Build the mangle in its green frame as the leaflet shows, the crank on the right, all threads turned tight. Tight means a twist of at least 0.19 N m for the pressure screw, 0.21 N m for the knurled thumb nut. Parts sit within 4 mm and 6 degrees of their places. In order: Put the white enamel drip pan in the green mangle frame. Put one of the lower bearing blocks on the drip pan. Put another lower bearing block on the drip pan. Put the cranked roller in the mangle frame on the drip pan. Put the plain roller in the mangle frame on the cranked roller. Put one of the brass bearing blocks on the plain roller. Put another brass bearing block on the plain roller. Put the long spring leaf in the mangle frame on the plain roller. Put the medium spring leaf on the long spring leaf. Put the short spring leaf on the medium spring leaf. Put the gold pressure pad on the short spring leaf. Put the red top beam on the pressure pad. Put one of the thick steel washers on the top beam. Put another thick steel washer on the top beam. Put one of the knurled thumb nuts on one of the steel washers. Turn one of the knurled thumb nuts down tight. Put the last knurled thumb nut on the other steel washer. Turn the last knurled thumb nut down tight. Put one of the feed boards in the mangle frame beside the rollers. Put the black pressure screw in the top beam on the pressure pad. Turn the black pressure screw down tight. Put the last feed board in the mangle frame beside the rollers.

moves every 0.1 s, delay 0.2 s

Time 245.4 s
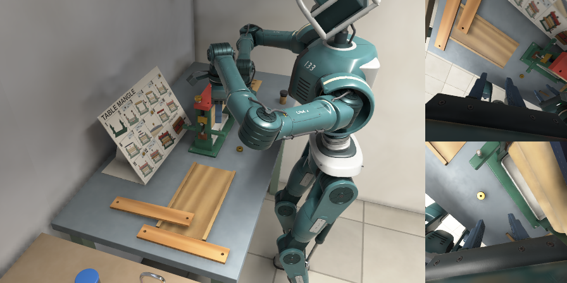C537 R526706560498600499426499567052e541650637 L505663496498600501500499600040e526624428

R500535474500479501500 L521499441500487499500
R500530485499487501500 L519499448500488499500
R500523494 L515499459500491499500
R499515500 L510500473499494499500
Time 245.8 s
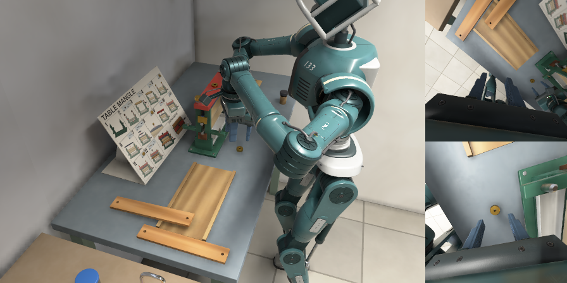C537 R526721547498600500406498535052e533658623 L514663471499600501481499598040e545627408

R499507501500500500500 L504501488
hold
hold
hold
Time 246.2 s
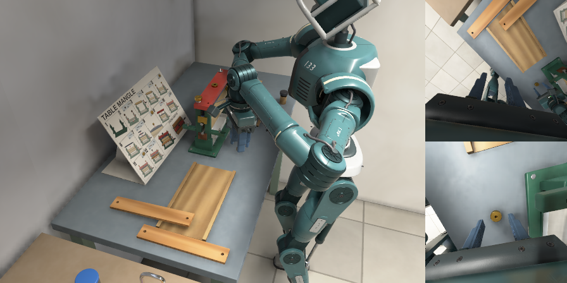C537 R526727546498600499406498533052e533662621 L517663462499600500474499597040e557630401

hold
R500510500500501500488
R500519500
R501518500
R500511500
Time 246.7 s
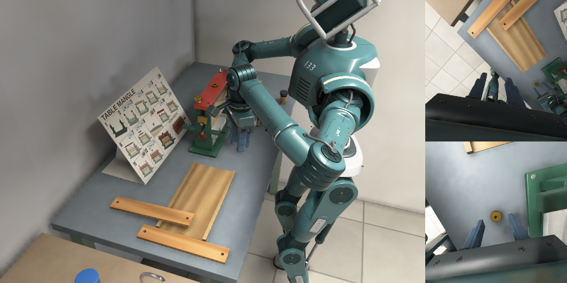C537 R526728546498600499406498533049e534662621 L517663462500600500474500597040e556630402

R500506500
hold
hold
R500500500500500500476
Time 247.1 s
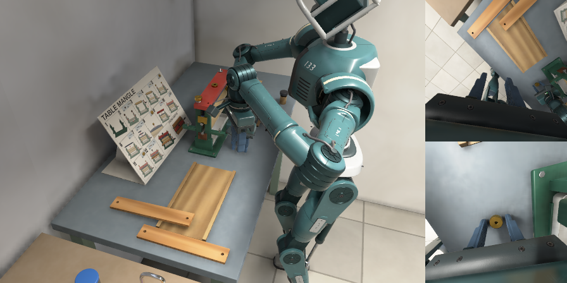C537 R526734546498600499406498534040e534665620 L517663462500600500474500597040e556630402

hold
hold
hold
hold
